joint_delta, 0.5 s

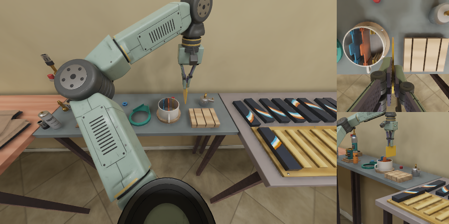R joints -41 114 66 94 62 109 118, 670 -96 207, 1 -1 -100, -2 -100 1, 2. Torso joints 584. Camera 237 -3 466, 71 -2 -71, -3 -100 0

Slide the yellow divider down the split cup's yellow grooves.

R440459503530535497548498
